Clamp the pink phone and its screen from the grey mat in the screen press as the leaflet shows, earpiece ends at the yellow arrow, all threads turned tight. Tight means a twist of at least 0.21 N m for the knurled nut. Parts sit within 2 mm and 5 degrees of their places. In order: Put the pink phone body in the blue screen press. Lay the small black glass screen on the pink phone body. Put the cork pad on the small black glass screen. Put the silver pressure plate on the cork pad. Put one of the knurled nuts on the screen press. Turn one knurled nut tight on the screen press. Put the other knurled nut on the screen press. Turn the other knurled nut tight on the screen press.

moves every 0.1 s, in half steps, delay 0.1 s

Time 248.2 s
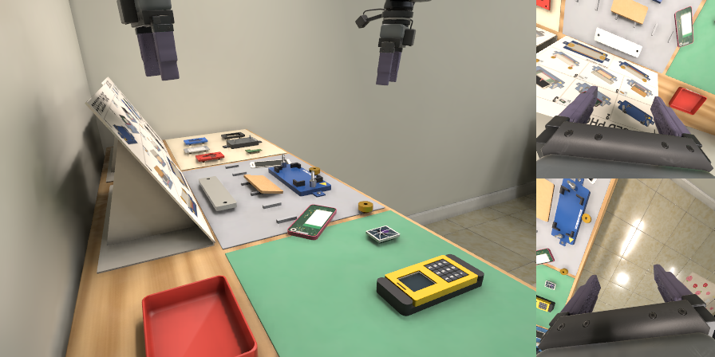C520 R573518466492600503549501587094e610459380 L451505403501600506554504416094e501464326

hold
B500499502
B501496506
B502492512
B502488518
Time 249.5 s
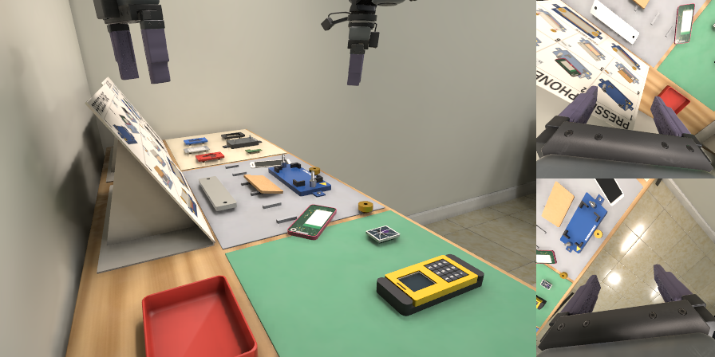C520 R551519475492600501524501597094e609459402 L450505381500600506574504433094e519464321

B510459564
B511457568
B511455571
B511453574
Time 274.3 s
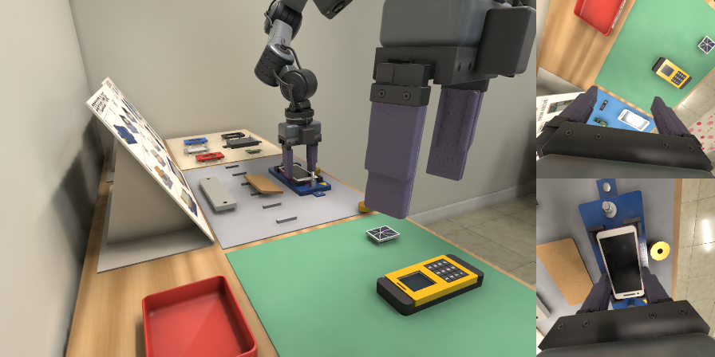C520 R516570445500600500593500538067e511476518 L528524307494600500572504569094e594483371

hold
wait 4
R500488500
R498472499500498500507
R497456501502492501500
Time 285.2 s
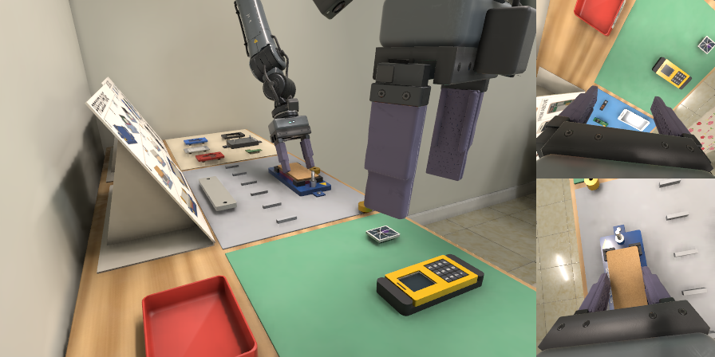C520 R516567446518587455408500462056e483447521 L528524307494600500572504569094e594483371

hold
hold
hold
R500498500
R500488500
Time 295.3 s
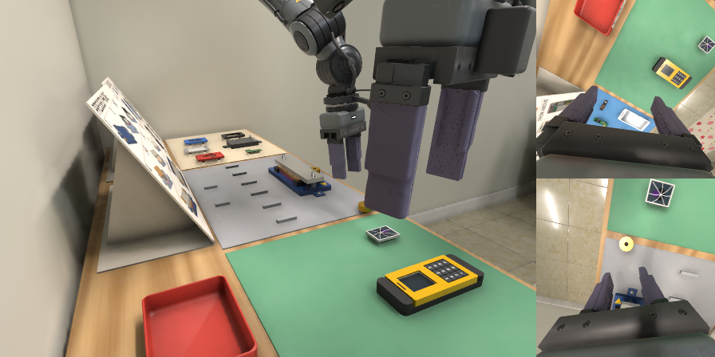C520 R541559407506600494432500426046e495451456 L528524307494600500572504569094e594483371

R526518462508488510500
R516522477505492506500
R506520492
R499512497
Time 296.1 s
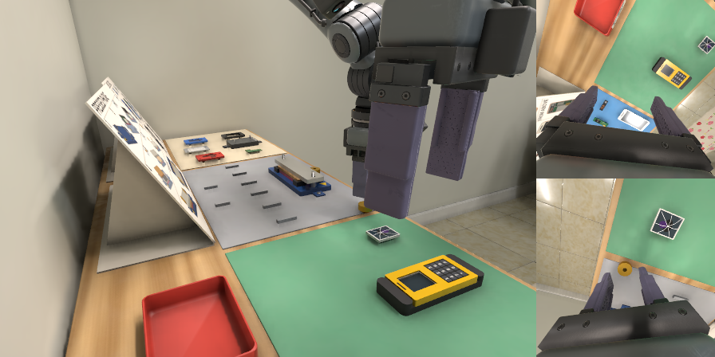C520 R545564400500600500438500421046e505454447 L528524307494600500572504569094e594483371

hold
hold
R502512501
R501526503
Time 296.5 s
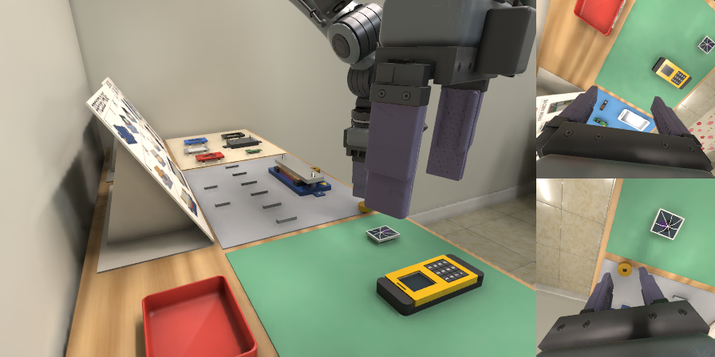C520 R545565400500600500438500421046e505454447 L528524307494600500572504569094e594483371

R501536503
R500536500500498500500
R500530500
R500522500
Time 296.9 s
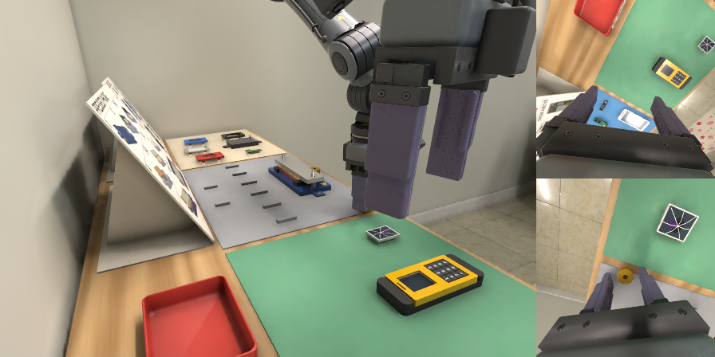C520 R546573400500600500439500421046e509458447 L528524307494600500572504569094e594483371

R500512500
hold
hold
R500500500
hold
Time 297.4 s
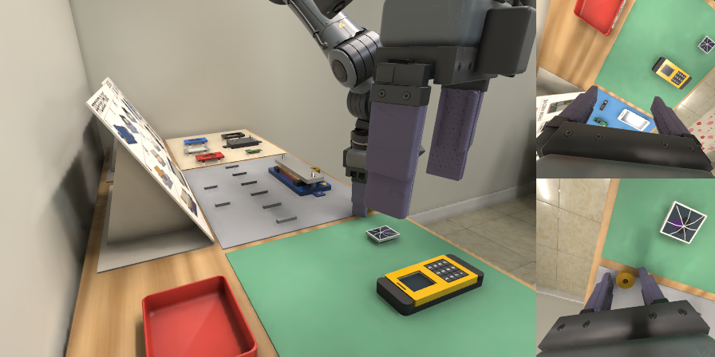C520 R545575400500600500439500421046e510458447 L528524307494600500572504569094e594483371

hold
R500500500500500500460
R500500500500500500460
R500500500500500500460
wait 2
R500500500500500500462
hold
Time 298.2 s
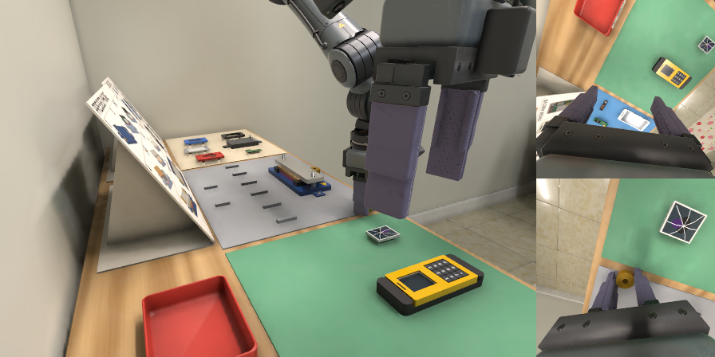C520 R546575400500600500439500421027e510458447 L528524307494600500572504569094e594483371

hold
R500494500
R500482500
R500460500
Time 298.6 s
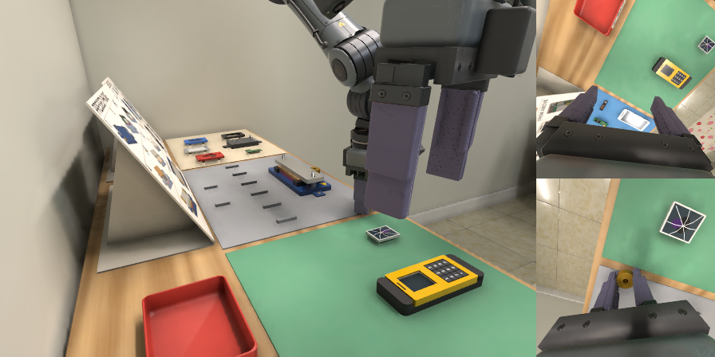C520 R546573400500600500439500421027e509458447 L528524307494600500572504569094e594483371

R496436502
R484430516
R471440536500498500500
R455460556500496500500
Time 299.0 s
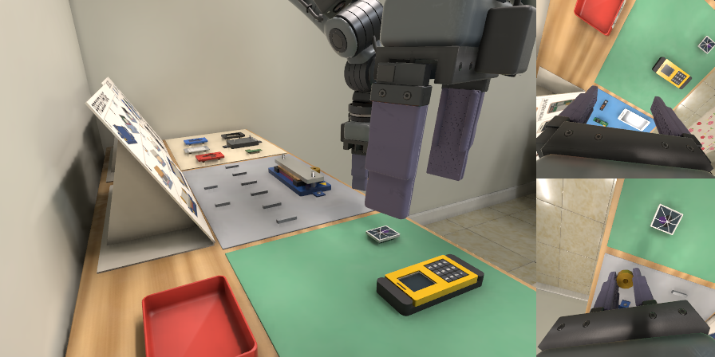C520 R542559404500600499440500420027e498450450 L528524307494600500572504569094e594483371

R442482572500494500500
R437496578502492501500
R439502579503492499500
R447506568501494498500
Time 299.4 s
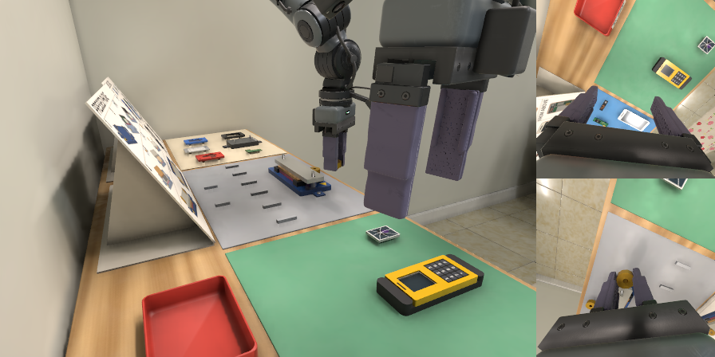C520 R529556421500600500444500417027e486445465 L528524307494600500572504569094e594483371

R456514555
R472518534500498500500
R490516515
R497512505
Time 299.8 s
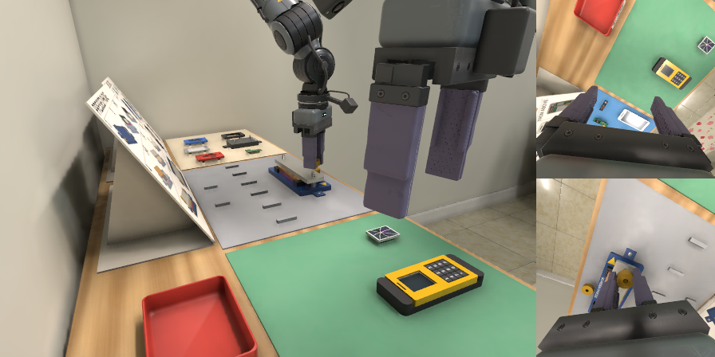C520 R523560429500600500446500416027e482444473 L528524307494600500572504569094e594483371

R497508501
hold
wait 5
R502502501
R502506501
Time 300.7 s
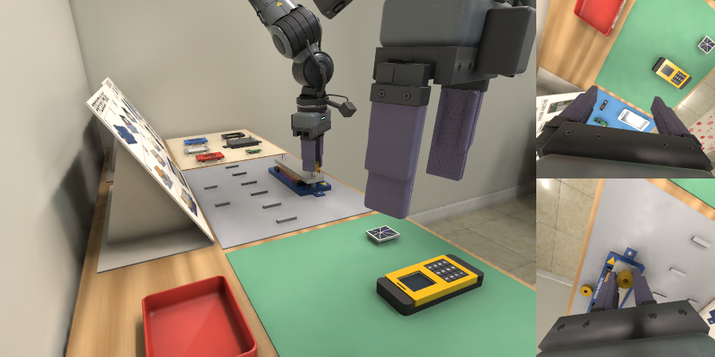C520 R522561429500600500446500416027e482445473 L528524307494600500572504569094e594483371

R502506501
R500504500
R499506502
R499506502
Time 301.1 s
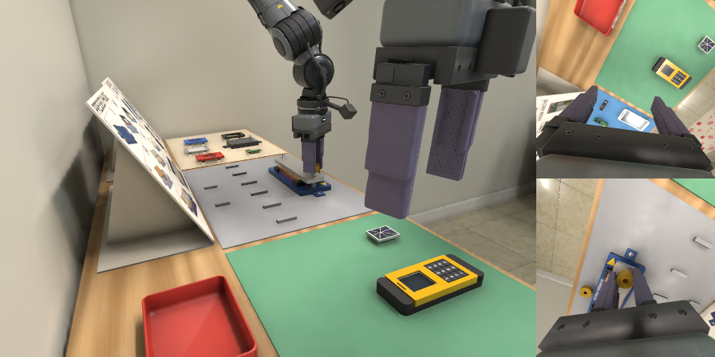C520 R522562429500600500446500416027e483445473 L528524307494600500572504569094e594483371

R500504500
hold
hold
R500502500
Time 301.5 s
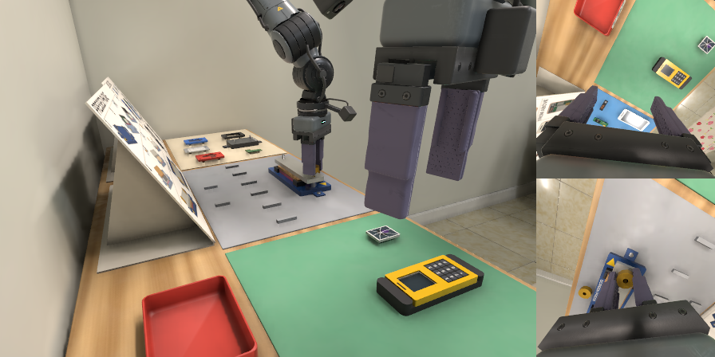C520 R522563430500600500446500416027e483446473 L528524307494600500572504569094e594483371

R500506500
R500506500
R500504500500506500500
R501502498500542500500
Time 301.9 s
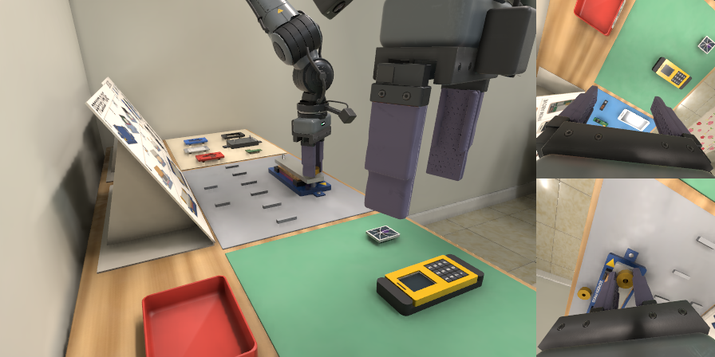C520 R522564430500600500444500417027e483447473 L528524307494600500572504569094e594483371

R501502498500582500500
R501502498500600500500
R501502498500604500500
R501502498500604500500
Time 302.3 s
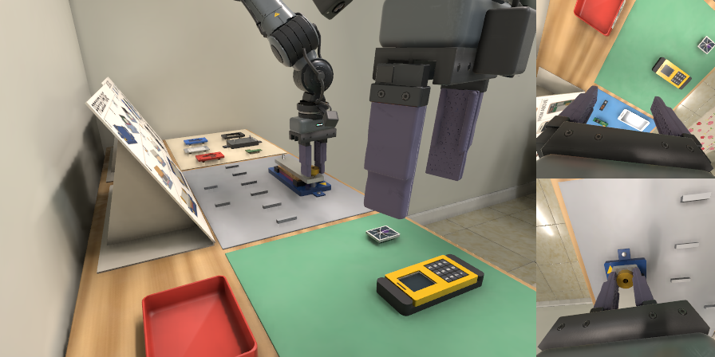C520 R522564430500600500404500473027e485453480 L528524307494600500572504569094e594483371

R501502498499604502500
R501502498499604502500
R501502498500602500500
R501502498500602500500
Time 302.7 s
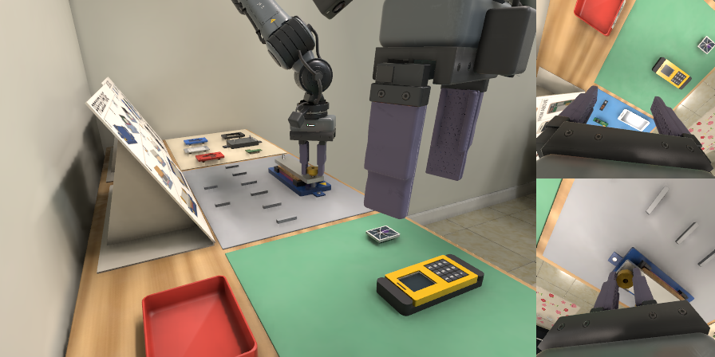C520 R522564430500600500413500549027e489460487 L528524307494600500572504569094e594483371

R501502498500604500500
R501502498500604500500
R501502498500604500500
R501502498500602500500
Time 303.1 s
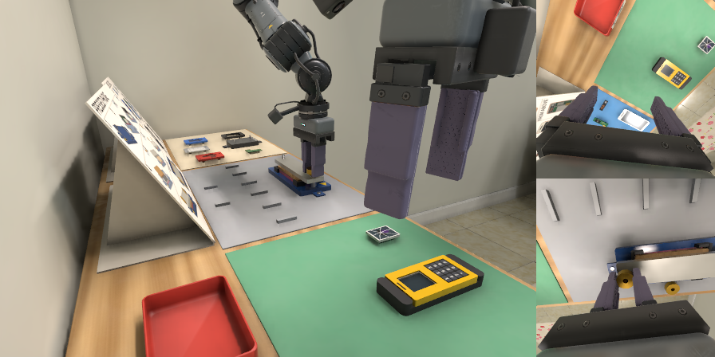C520 R523564429500600500474500597027e494466493 L528524307494600500572504569094e594483371

R501502498500602500500
R501502498500604500500e526524515
R500502500500604500500
R500502500500602500500
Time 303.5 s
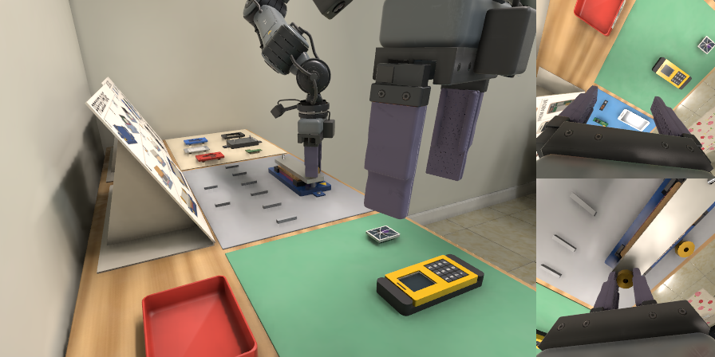C520 R522564429500600499550500586027e500472498 L528524307494600500572504569094e594483371

R500502500502602501500
R500502500500604500500
R500502500500604500500
R500502500500602500500
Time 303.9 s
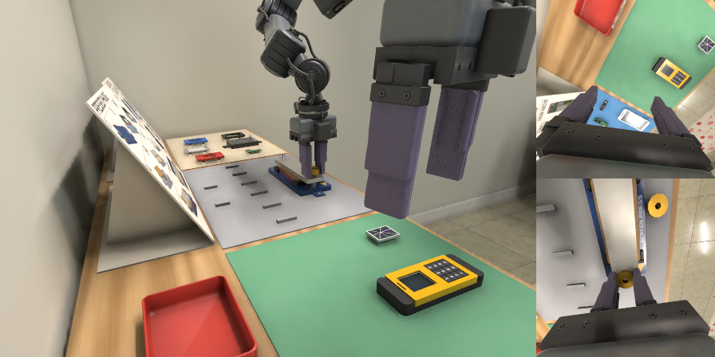C520 R522564429500600500597500525027e508478502 L528524307494600500572504569094e594483371

R500502500500602500500
R500502500500602500500
R502502501500604500500
R503502499500604500500e549522509
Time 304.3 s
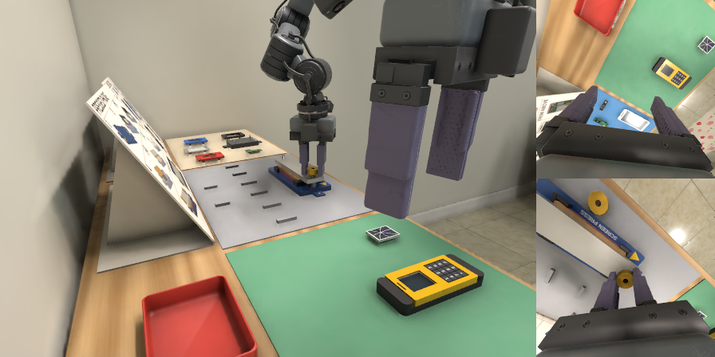C520 R522564429500600500586500449027e518483505 L528524307494600500572504569094e594483371

R503502499500602500500
R503502499500602500500
R503502499500602500500
R503502499500602500500
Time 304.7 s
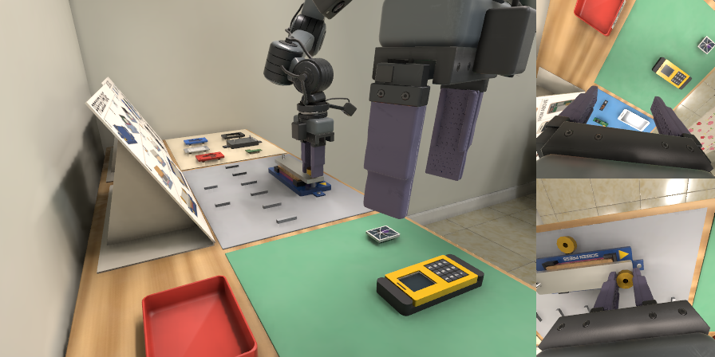C520 R522564430500600500525500403027e531488507 L528524307494600500572504569094e594483371

R503502499500604500500e562514508
R503502499500604500500
R504502498500602500500
R504502498500602500500e570504514
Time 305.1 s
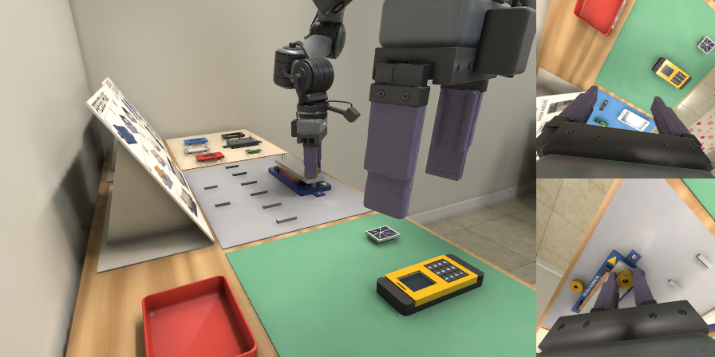C520 R522564430500600500448500414027e545490508 L528524307494600500572504569094e594483371

R504502498500602500500e572502515
R504502498498602499500e558500510
R504502498498596499512e544500503
R504502498500558500500
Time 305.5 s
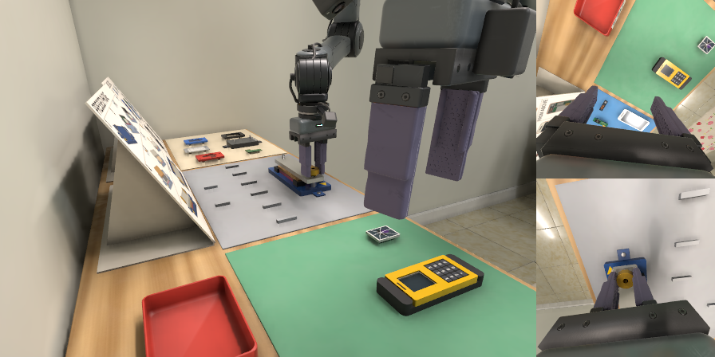C520 R522564430500600500403500474027e558490510 L528524307494600500572504569094e594483371

R504502498500510500500
R504502498498458499500
R502502497498418499500
R497500501500402500500
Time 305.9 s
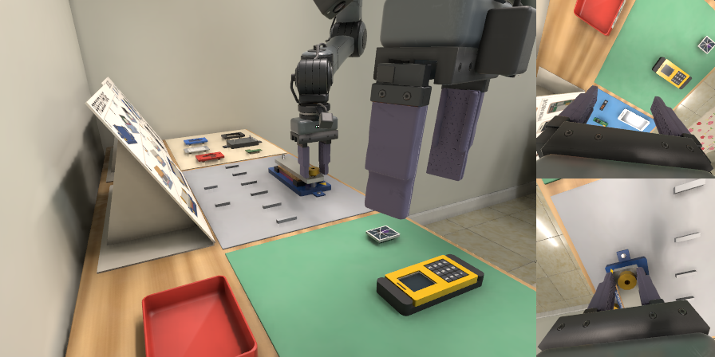C520 R523565429500600500413500451039e557491510 L528524307494600500572504569094e594483371

R497500501500400500500
R500500500500400500500
R500500500500402500500
R500500500501402498500
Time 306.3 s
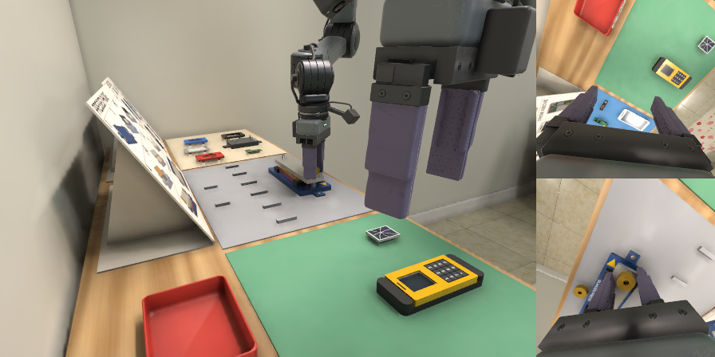C520 R522565430499600500473500404039e551490510 L528524307494600500572504569094e594483371

R500500500501402498500
R500500500500402500500e456496490
R498500499500400500500
R498500499501400498500
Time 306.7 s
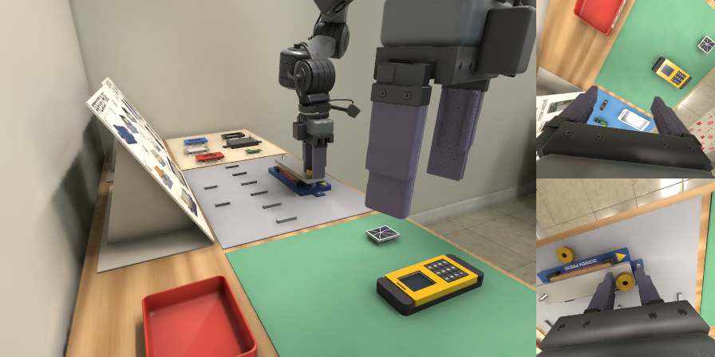C520 R522565429499600500548500412039e542490509 L528524307494600500572504569094e594483371

R500500500501402498500e441490487
R501500498501402498500
R497500501501402498500
R500500500501402498500
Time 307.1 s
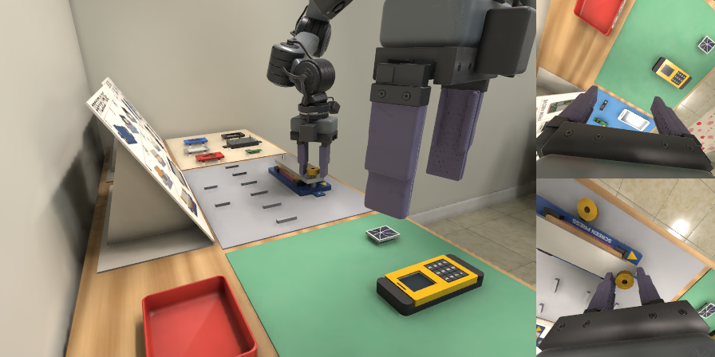C520 R522565429499600500592500462039e531488507 L528524307494600500572504569094e594483371

R502502501500402500500
R500502500498402499500
R497500501501402498500
R500498500501400498500
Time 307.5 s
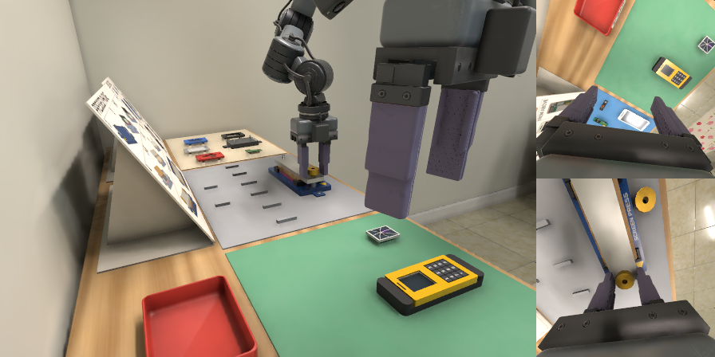C520 R522565430500600500589500546039e515482504 L528524307494600500572504569094e594483371

R501500498500400500500
R500500500500402500500
R500500500501402498500
R500500500501402498500
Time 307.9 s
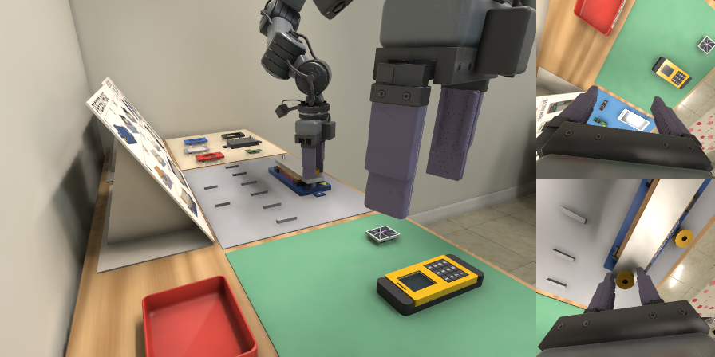C520 R522565429500600500532500595039e506476501 L528524307494600500572504569094e594483371

R500500500500400500500
R500500500498400499500
R500500500500408500461
R500498500500442500500
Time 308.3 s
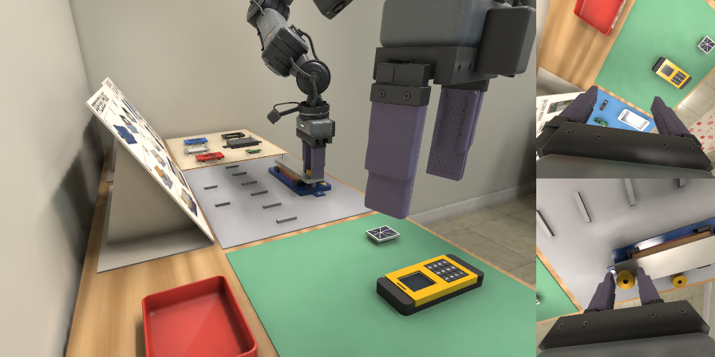C520 R522565430500600500458500591039e499471497 L528524307494600500572504569094e594483371

R501498498500478500500
hold
hold
hold
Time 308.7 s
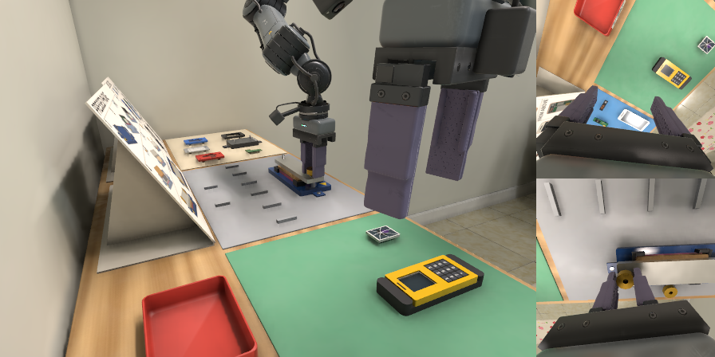C520 R522565430499600500449500586029e498470496 L528524307494600500572504569094e594483371

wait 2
R501500498498544499500
R501500498498586499500
R501500498500600500500
R501500498500602500500
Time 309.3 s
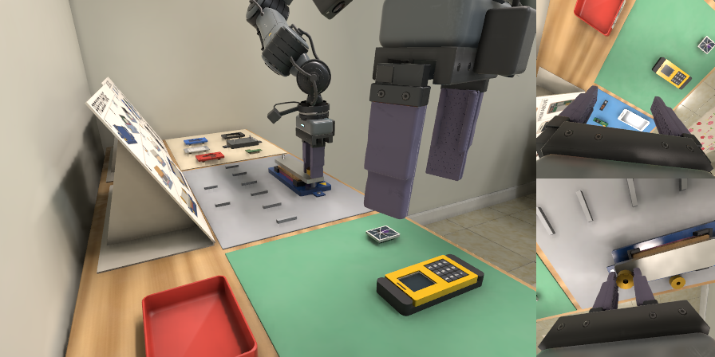C520 R522565429500600500489500599029e503474499 L528524307494600500572504569094e594483371

R501500498498600499500
R501500498498600499500
R501500498500600500500
R501500498500600500500
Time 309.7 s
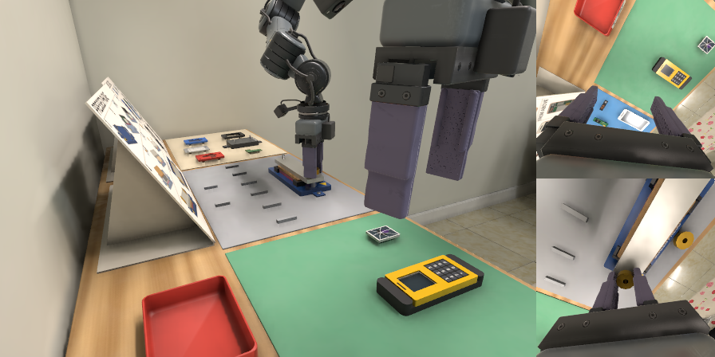C520 R522565429500600500563500578029e511480502 L528524307494600500572504569094e594483371

R501500498499600502500
R501500498499600502500
R503500499500602500500
R503500499500602500500
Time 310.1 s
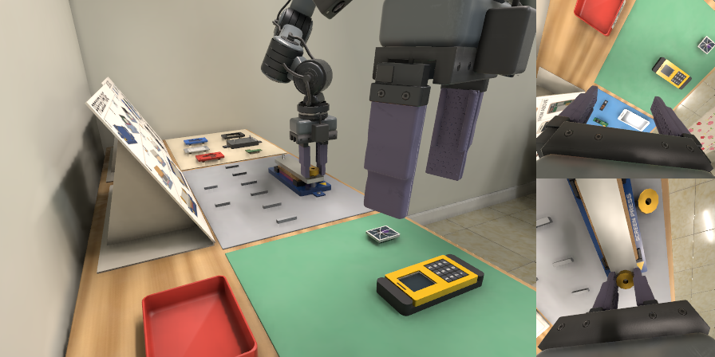C520 R522565429500600500599500511029e522485505 L528524307494600500572504569094e594483371

R503500499499600502500
R503500499499600502500
R503500499500600500500
R503500499500600500500
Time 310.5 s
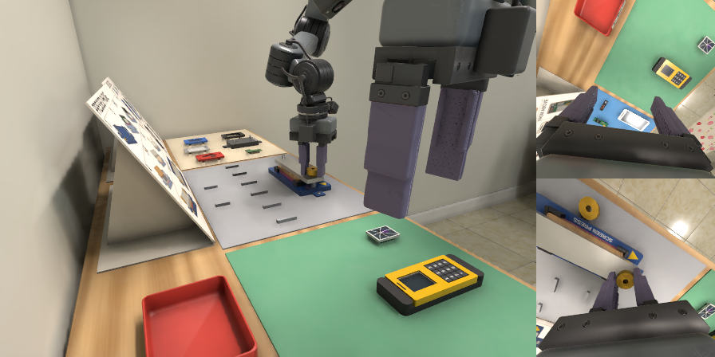C520 R522565429500600500578500438029e536489507 L528524307494600500572504569094e594483371

R504500498500600500500
R504500498500600500500
R504500498500600500500
R504500498500600500500
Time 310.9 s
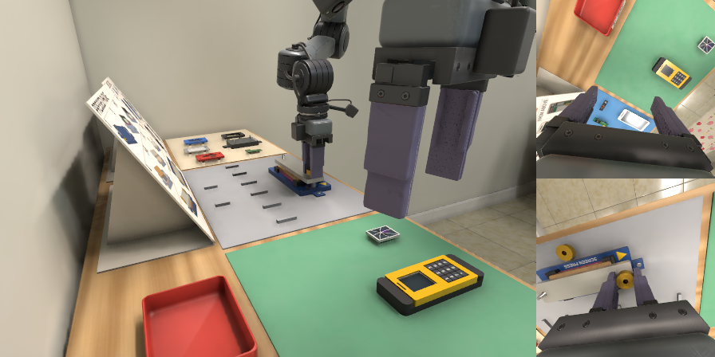C520 R522565430500600500512500401029e549490509 L528524307494600500572504569094e594483371

R504500498500600500500e530500506
R504500498500602500500
R504502498500602500500
R504502498498600499500
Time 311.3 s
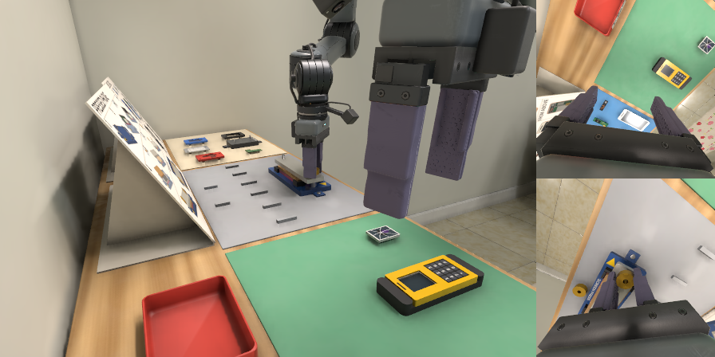C520 R522565430500600500439500421029e555490510 L528524307494600500572504569094e594483371

R504502498498600499500
R504502498500592500510
R504500498500554500500
R504500498498508499500
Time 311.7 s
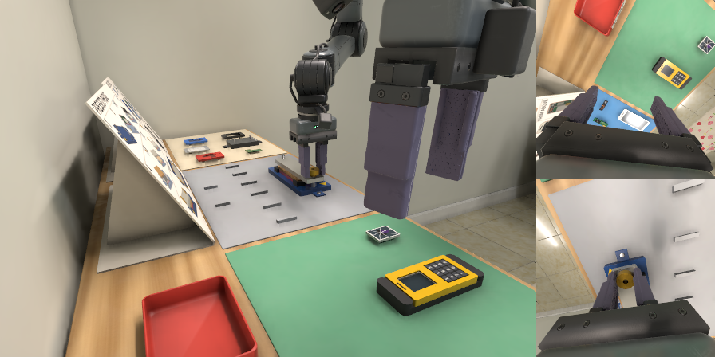C520 R522565430500600500402500480029e559490510 L528524307494600500572504569094e594483371

R504500498498456499500
R502500497500416500500
R498500499500402500500
R498500499500400500500
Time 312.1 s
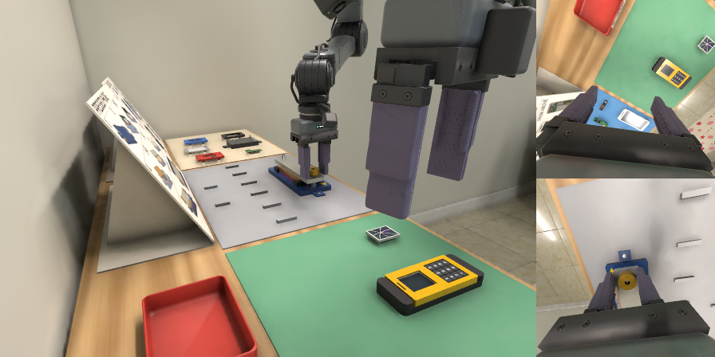C520 R523565429500600500418500443039e557490510 L528524307494600500572504569094e594483371

R500500500500400500500e471500497
R500500500500400500500
R497500501498402499500
R500500500499402497500
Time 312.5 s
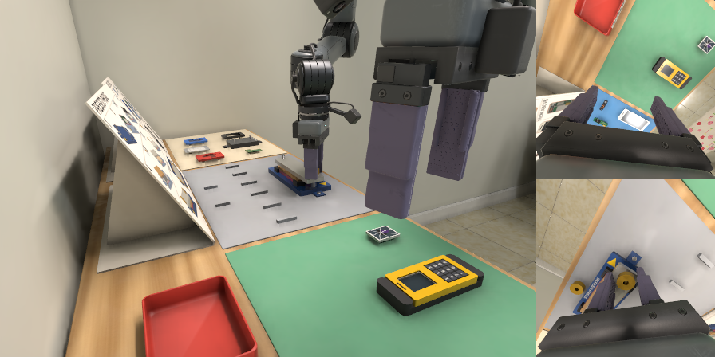C520 R522565429499600500482500402039e550490510 L528524307494600500572504569094e594483371

R500500500501402498500e459500486
R499500497500402500500
R498500499500400500500
R500500500501402498500
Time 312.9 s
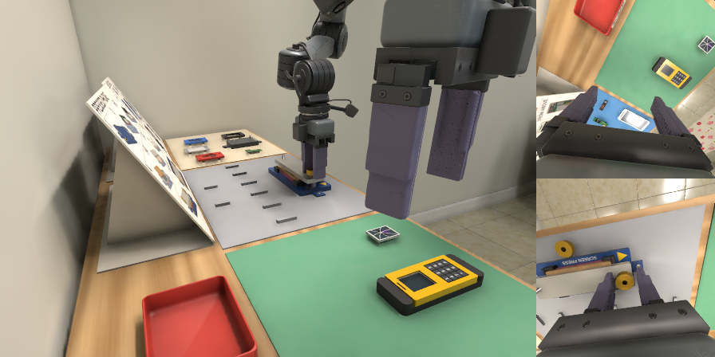C520 R522565429499600499556500417039e539489508 L528524307494600500572504569094e594483371

R500500500501402498500
R499502502500402500500e429482491
R499500502500402500500
R499500502501402498500
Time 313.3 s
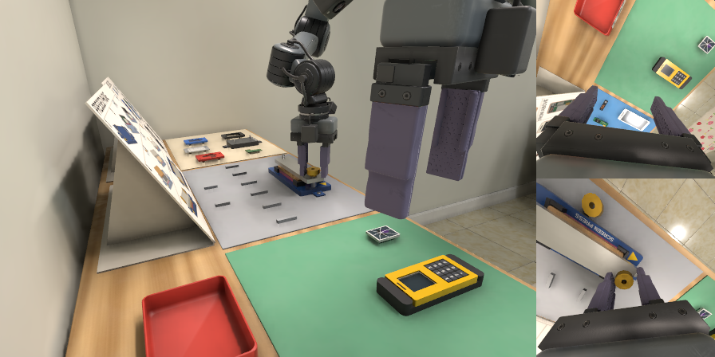C520 R522565430499600500598500480039e524486506 L528524307494600500572504569094e594483371

R501500498501402498500
R498500499500400500500
R500500500500400500500
R500500500500402500500
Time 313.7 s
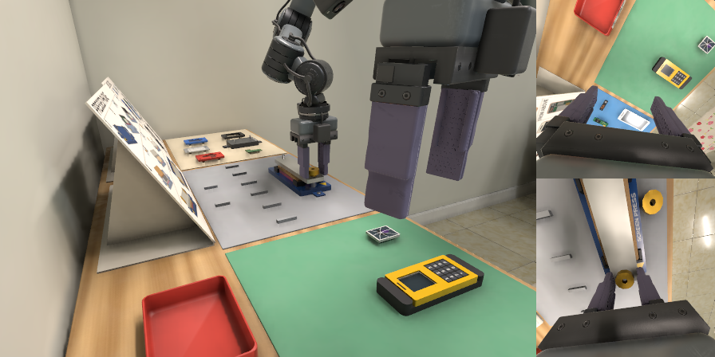C520 R522565429500600500584500554039e513481504 L528524307494600500572504569094e594483371

R500500500501402498500
R500500500501402498500
R500500500500400500500
R500500500500400500500
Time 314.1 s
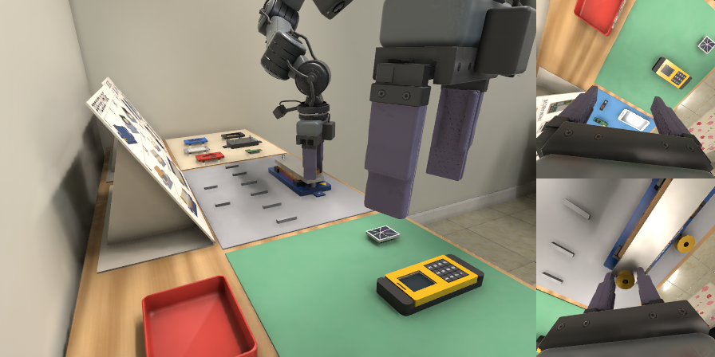C520 R522565429500600500523500597039e504475500 L528524307494600500572504569094e594483371

R500500500500402500500
R498498499500408500461
R500498500501442498500
R500500500501478498500
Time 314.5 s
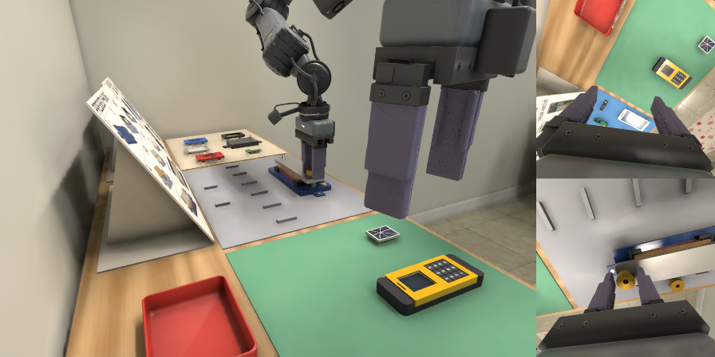C520 R522565429499600500454500589039e498471496 L528524307494600500572504569094e594483371

hold
hold
hold
hold
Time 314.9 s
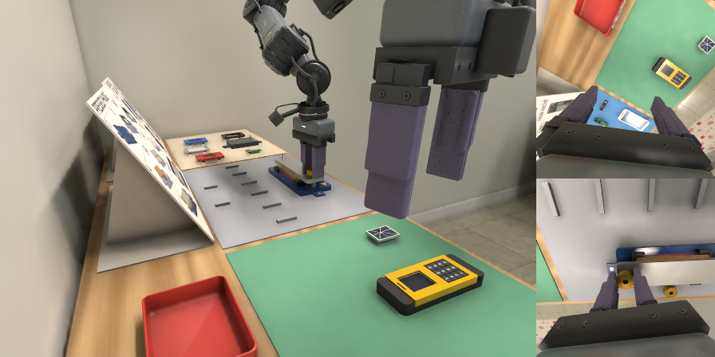C520 R522565429500600500450500586028e498470496 L528524307494600500572504569094e594483371

hold
R501500498498544499500
R501500498498586499500
R501500498499598502500
R501500498499600502500
